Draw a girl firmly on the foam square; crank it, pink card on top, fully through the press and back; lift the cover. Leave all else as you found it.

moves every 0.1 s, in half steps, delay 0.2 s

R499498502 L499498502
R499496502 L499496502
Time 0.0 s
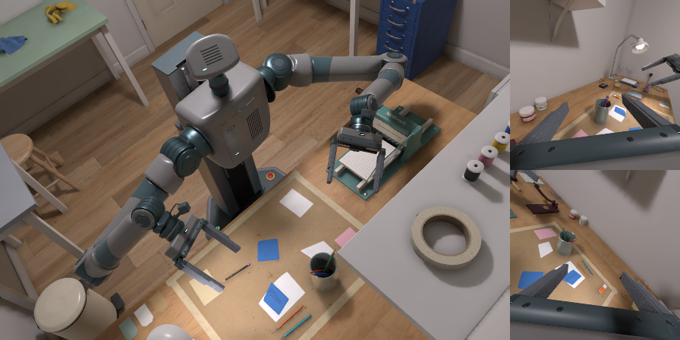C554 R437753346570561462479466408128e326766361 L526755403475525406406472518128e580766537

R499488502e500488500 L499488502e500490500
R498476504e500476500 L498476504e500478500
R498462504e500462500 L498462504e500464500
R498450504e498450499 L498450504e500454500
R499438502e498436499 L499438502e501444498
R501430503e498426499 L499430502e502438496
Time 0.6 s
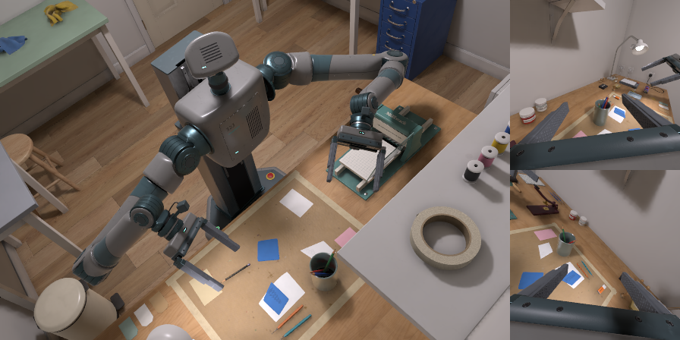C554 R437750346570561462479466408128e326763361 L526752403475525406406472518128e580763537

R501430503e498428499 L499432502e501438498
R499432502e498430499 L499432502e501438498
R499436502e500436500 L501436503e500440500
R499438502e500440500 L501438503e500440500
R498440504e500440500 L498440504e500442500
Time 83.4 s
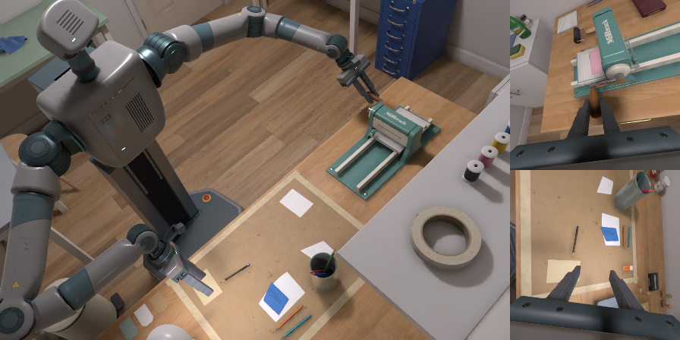C554 R410788349543588481546460421070e316716308 L565800529552580470427523436023e454727584

L431542442
L437514446
L449500457
L466496471
L479496481
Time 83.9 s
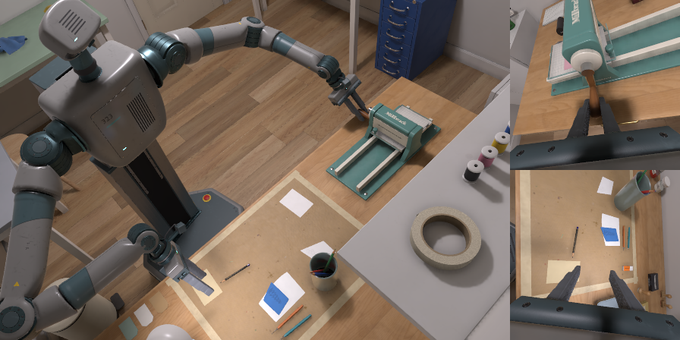C554 R410788349543588481546460421070e316716308 L555813520551581470427523436022e450737583

hold
hold
hold
hold
hold
L496496499
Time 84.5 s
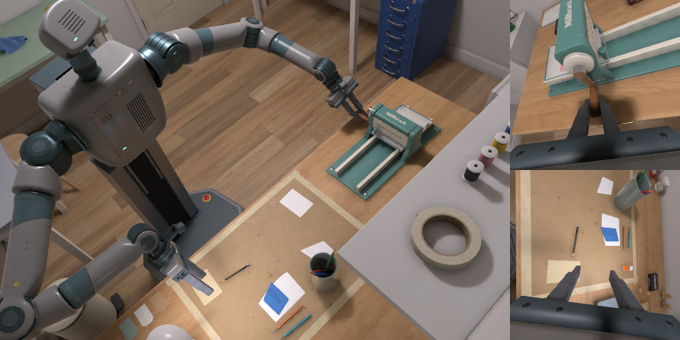C554 R410788349543588481546460421070e316716308 L554813519552580472428524435022e449738583

L512494511
L535486533
L561474552
L574442561
L568408556
L542370535
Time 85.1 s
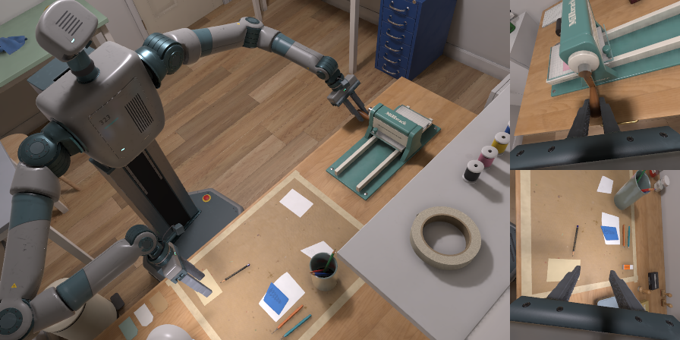C554 R409788348543588481546460421070e315716308 L557812522552581472427525437023e450737582

L511344509
L473344479e508394537
L441360452e495406537
L417404430
L402450416
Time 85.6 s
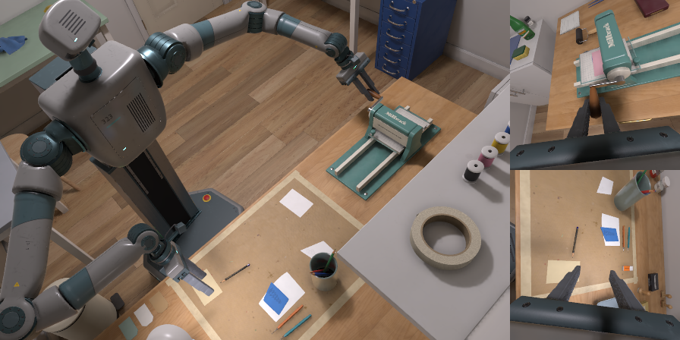C554 R410788349543588481546460421070e316716308 L565791529553580473428526436023e455720587

L396494411
L395536412
L412580427
L438612448
L469636474
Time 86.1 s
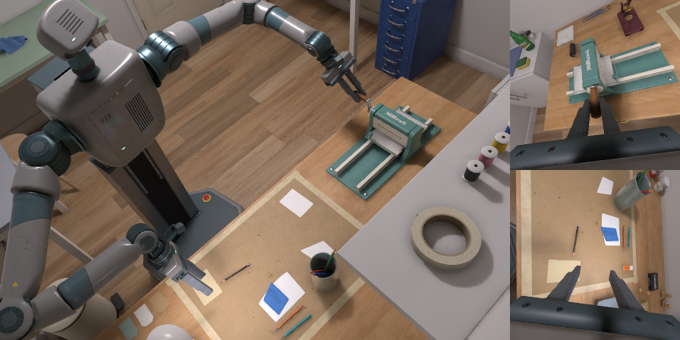C554 R410788349543588481546460421070e316716308 L548781514553580472428526436023e451717591

L501648502
L535634531
L564608557
L585562576
L598516584
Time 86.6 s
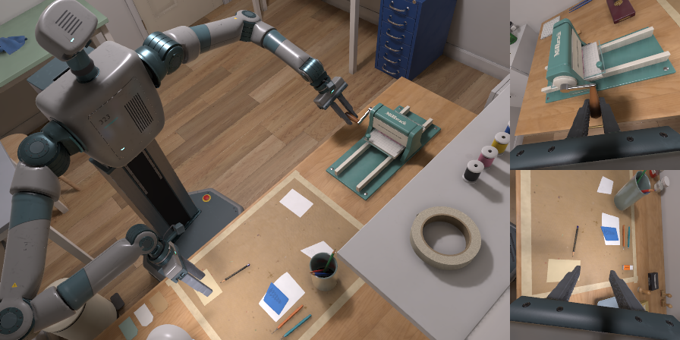C554 R409788348543588481546460421070e316716308 L543805510553580471427525436023e447734586

L601466588
L592428578
L567392559
L541364537
L507350508
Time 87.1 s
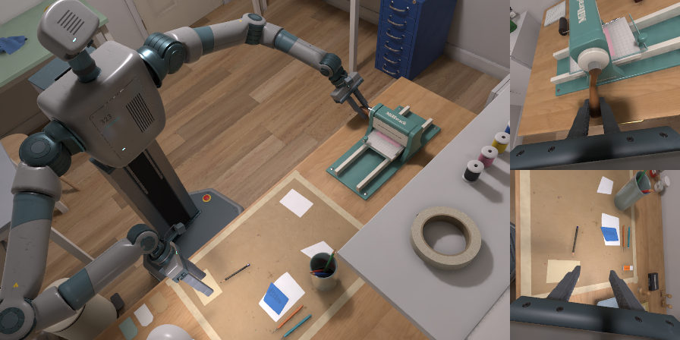C554 R410788348543588481546460421070e316716308 L560811525551581471426524437023e453733583

L478352484e505390536
L446374456e491424532
L423402434e479464527
L406446421
L395484412
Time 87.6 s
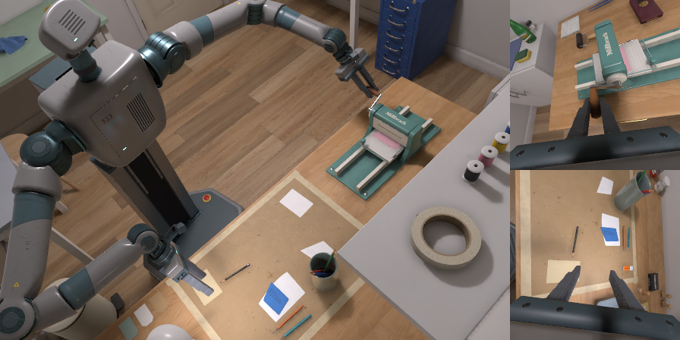C554 R410788349543588481546460421070e316716308 L563786527552581472427525436023e455713589

L395530412
L406574422
L433608446
L458638467
L496650499
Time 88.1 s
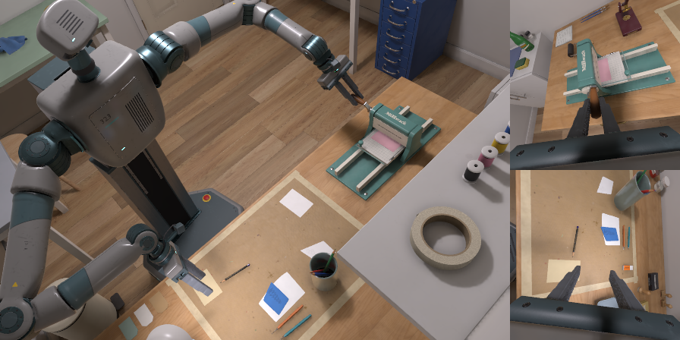C554 R410788349543588481546460421070e316716308 L546783512555579473429528436022e450718591

L529644526
L559614553
L580572573
L591526582
L599486586
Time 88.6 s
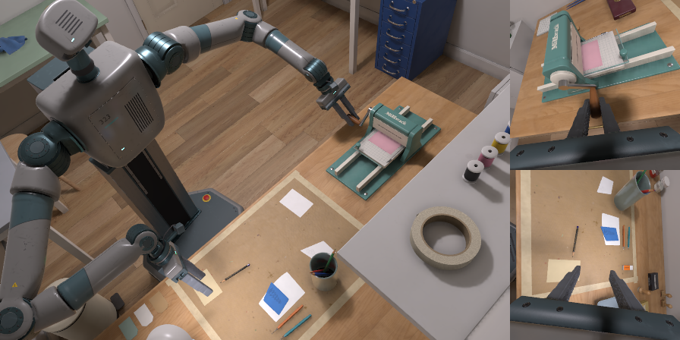C554 R410788348543588481546460421070e316716308 L546809512551580470426523437023e449734586

L592440580
L576400566
L544372541
L515346514
L478348484e509382535
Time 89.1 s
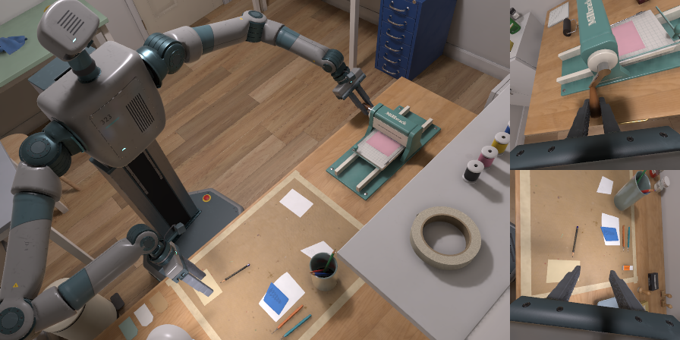C554 R410788348543588481546460421070e316716308 L563808527552581471427524437023e454730583

L451366457e494410533
L428400439e483456526
L408442422e477496520
L401484418
L404518421
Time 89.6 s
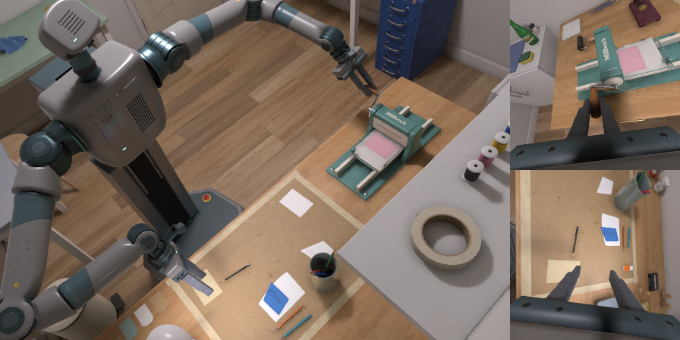C554 R410788349543588481546460421070e316716308 L561782525554580474429527435023e455711590

L418544432
L440550450
L460546466
L472538477
L478530484
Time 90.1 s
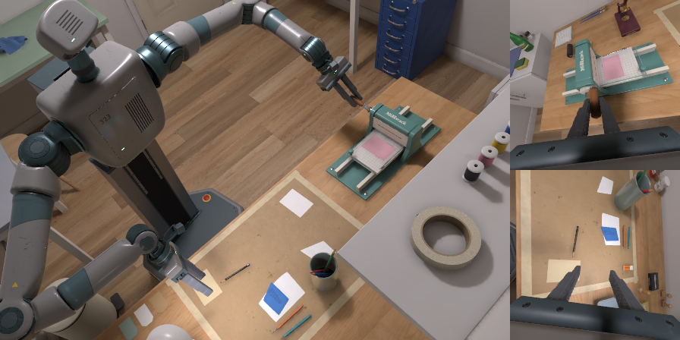C554 R410788348543588481546460421070e316716308 L546782512555579473429528436022e451717591

L481528487
L486526488
L486530488
L486528490
hold
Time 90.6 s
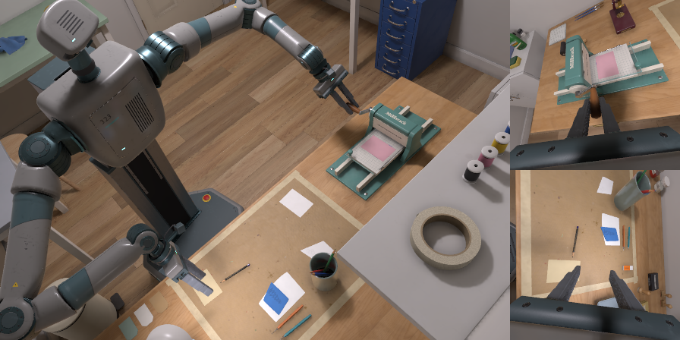C554 R410788349543588481546460421070e316716308 L543788510554580473428527436022e450721590

L492510494
hold
hold
hold
L492518494
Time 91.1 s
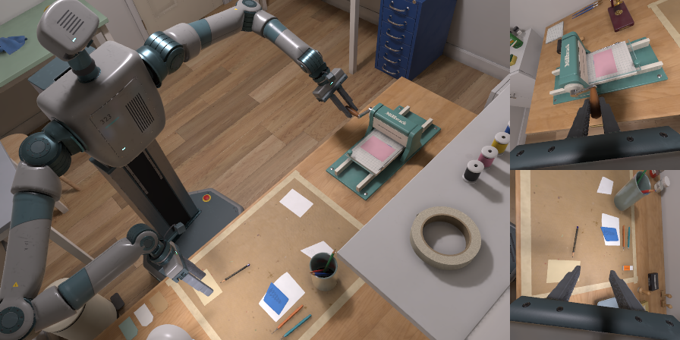C554 R410788349543588481546460421070e316716308 L542791509553580472427525436023e450723590

L492540494
L497572499
L509598508
L529606525
L547598544
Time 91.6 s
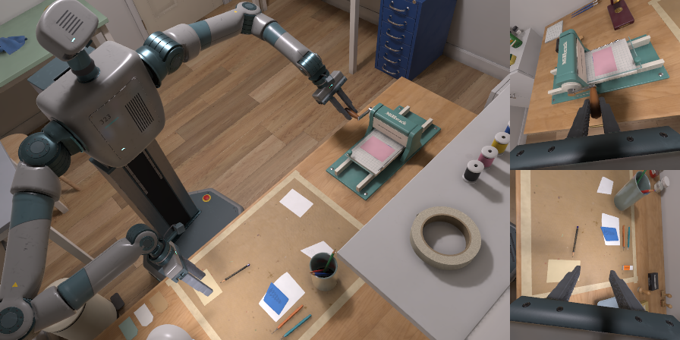C554 R409788348543588481546460421070e316716308 L542796509554580472428526436023e449727589

L567566559
L579534570
L584502574
L587472577
L578438568
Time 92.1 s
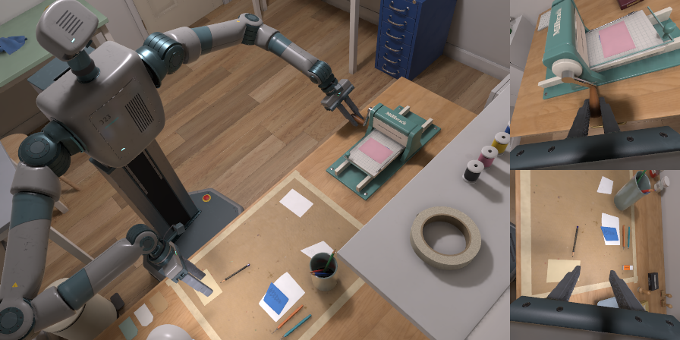C554 R410788348543588481546460421070e316716308 L550813516551581471426524437022e450735584

L564410555
L541386535
L515368514
L489368493
L467376475e507388529
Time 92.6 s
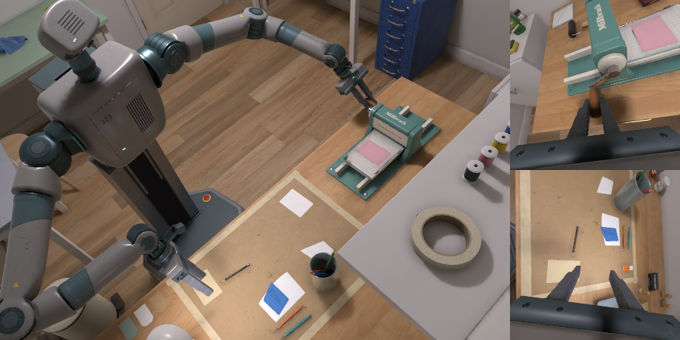C554 R410788349543588481546460421070e316716308 L565804529553580472428525436023e455727584

L449400457e497424524
L437422446e488458521
L432450444
L438476450
L450496461
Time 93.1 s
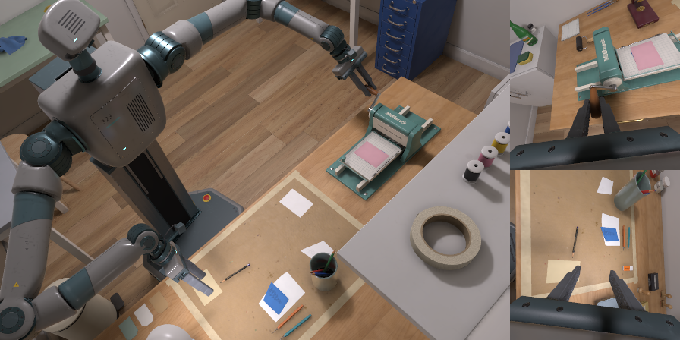C554 R410788349543588481546460421070e316716308 L561782525554580473428526435023e455709590

L461508468
L470512478
hold
hold
hold
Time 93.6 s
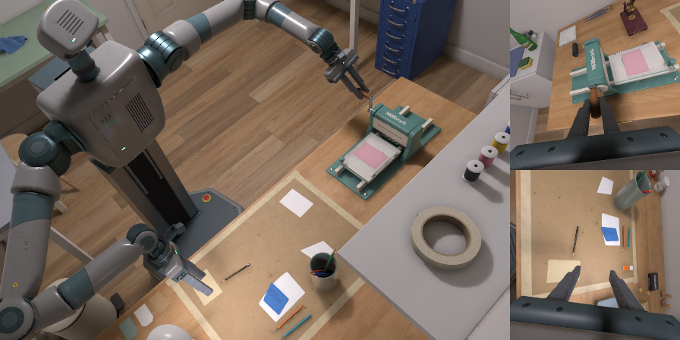C554 R410788349543588481546460421070e316716308 L553779519554580473428527436023e453711591

hold
L487510493
L492508496497502505524
L493508498
hold
hold
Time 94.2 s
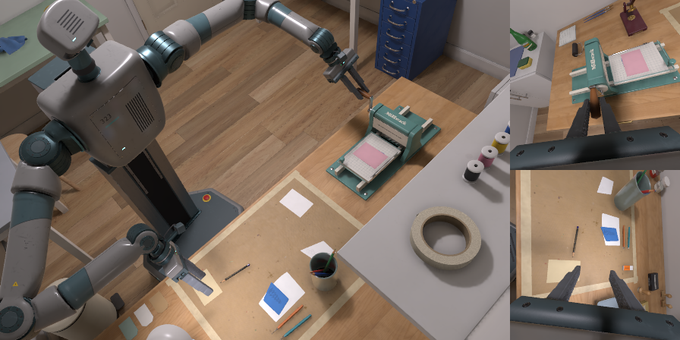C554 R410788348543588481546460421070e316716308 L553780518553580472428526436040e453711591

L495494504
L485480507
L475460508498500501492
L455440504497500503500
L436430491495500504500
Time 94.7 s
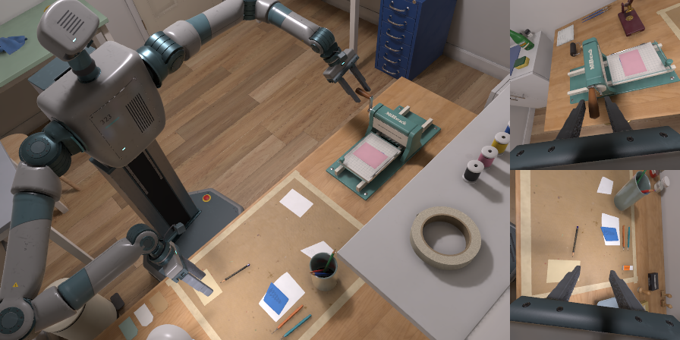C554 R410788349543588481546460421070e316716308 L552779519552580471427524436047e452711591

L420446460490500507500
L410472428484500509500
L407496404481500512500e494510502
L409510392479502513500
L416522386480502515500
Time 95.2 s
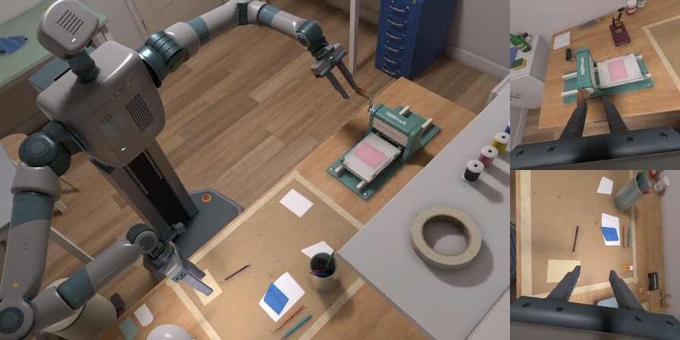C554 R410788349543588481546460421070e316716308 L539769512549580466426517435039e445719594

L426532385481502514500
L444540396487502511500
L460546408490500507500
L474550418e530554457
L486560414494500502500e521606439
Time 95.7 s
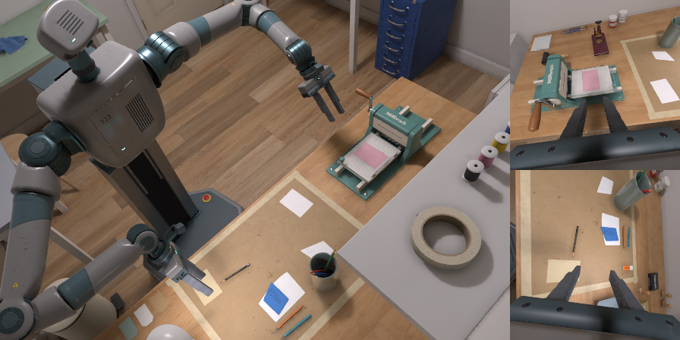C554 R410788348543588481546460421070e316716308 L525775490542579456425503434039e450718592

L494572408
L500574408
L504572413
L509564428
L512558444
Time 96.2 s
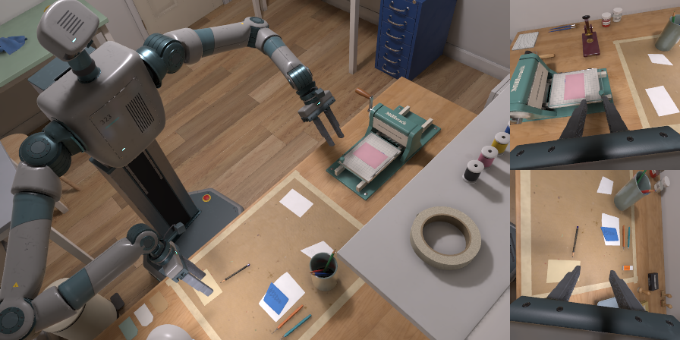C554 R410788349543588481546460421070e316716308 L523789472541579454425500433039e454736580

L516550459
L518544469
L513528481
L505514490500500500477
hold
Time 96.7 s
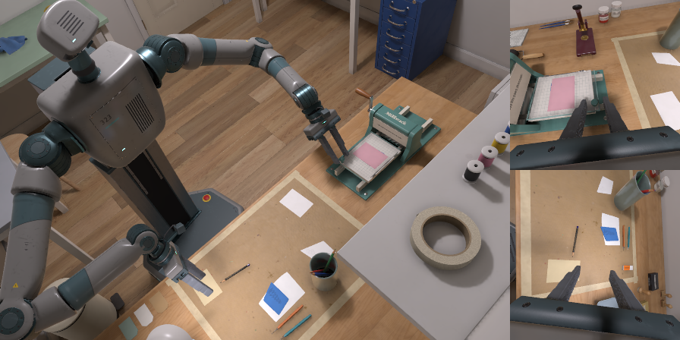C554 R410788348543588481546460421070e316716308 L526801462541579454425500434039e456750567

hold
hold
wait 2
L499488498500500500497
L501474496
L507452487503500501500
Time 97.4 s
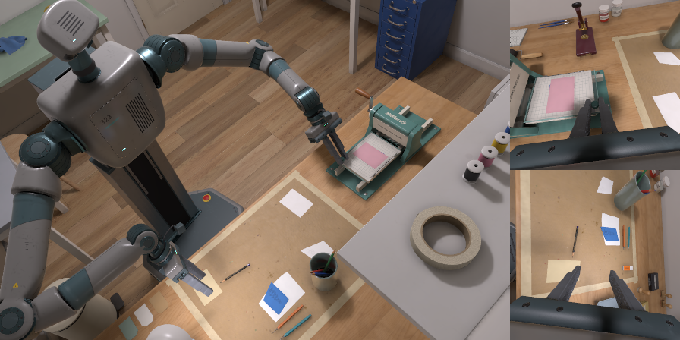C554 R410788348543588481546460421070e316716308 L527802461541579454425500434018e456752565

L514434479503500503500
L523424467505502503500
L533420458506502505500
L544424446506500505500
L553432435509500508500
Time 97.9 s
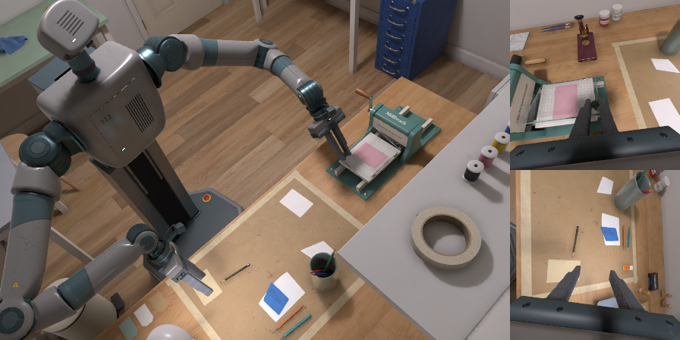C554 R410788349543588481546460421070e316716308 L530791459539581456425500434018e461749562

L558448431517500515500
L563462426526500523500
L565478425532500530500
L564490425537500530500
L558502431537500530500
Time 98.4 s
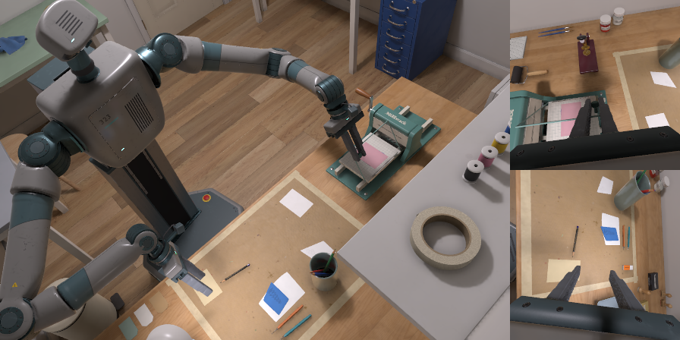C554 R409788348543588481546460421070e316716308 L541779446530589465425500434018e475745541

L550510440534500527500
L537512453526500521500
L527512466519500515500
L516508478511500509500
L509504489508500506500
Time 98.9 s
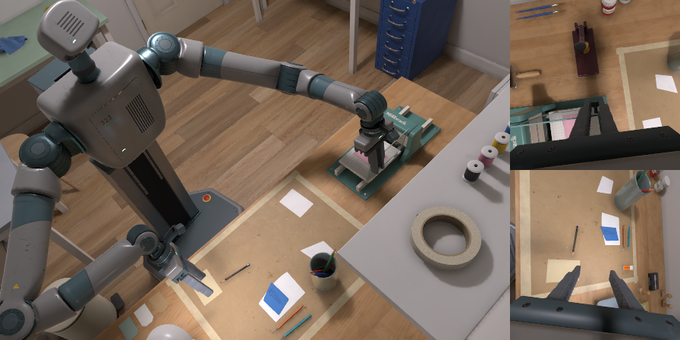C554 R410788348543588481546460421070e316716308 L552780433511598487425500434018e487733505

L505502494
L501500497503500501520
hold
hold
hold
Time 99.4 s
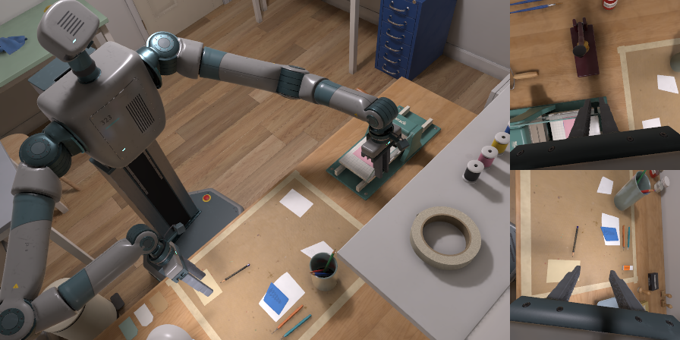C554 R410788348543588481546460421070e316716308 L554781431507599492425500434035e489728495

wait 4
L499498503
hold
hold
L499478503
L499454503
L495422504
L488406508
L458416528
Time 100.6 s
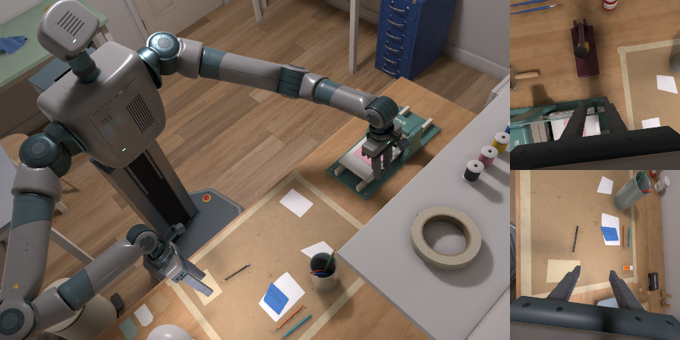C554 R410788348543588481546460421070e316716308 L554779431507599492425500434038e489727495

L427442548e506496586
L403468564497500499500e504498627
L388486571496500499540e498496641
L379498568490500495540e485508645
L376506558484500490528
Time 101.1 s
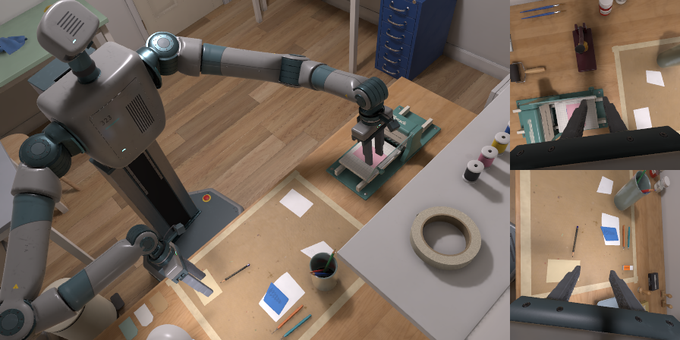C554 R410788348543588481546460421070e316716308 L546764436509599491425501434038e491724507

L377512547476500483500
L378514538467502477500
L382516531463502470500
L388514525461502468500
L403512518464502473500
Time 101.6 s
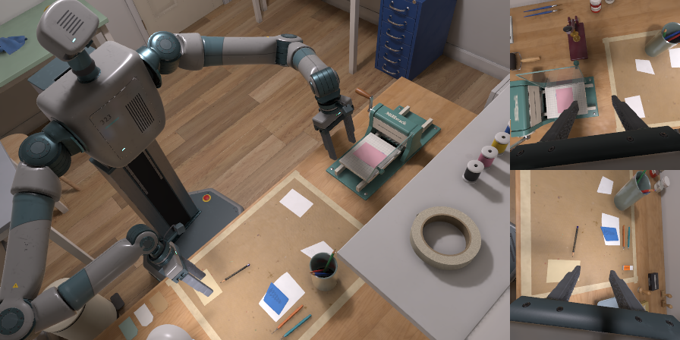C554 R410788348543588481546460421070e316716308 L522765447520596480425501433080e485727538

L424508511471502480500
L451502505481502487500
L473500502
hold
hold
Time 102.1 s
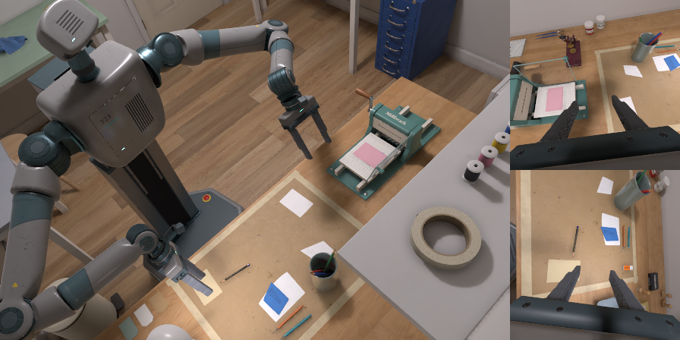C554 R410788348543588481546460421070e316716308 L505768451537584459425501434080e474729561

hold
hold
hold
hold
hold
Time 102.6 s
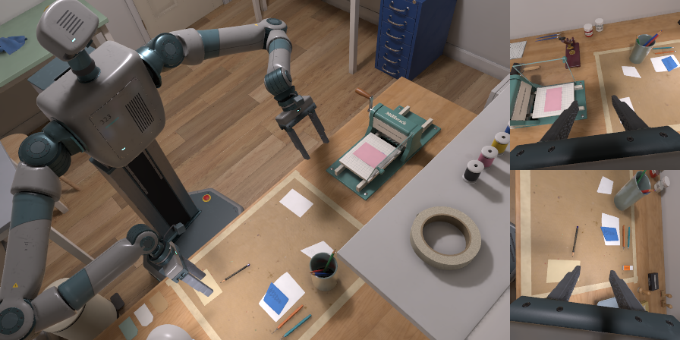C554 R410788348543588481546460421070e316716308 L504768451537583458425500434080e473728562

hold
hold
hold
hold
hold
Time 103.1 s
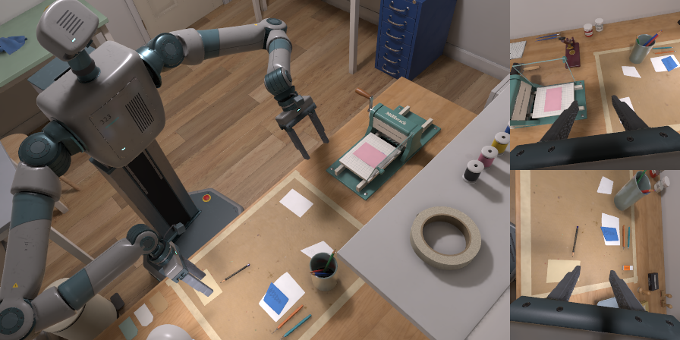C554 R410788348543588481546460421070e316716308 L504768451537583458425500434080e473728562

done
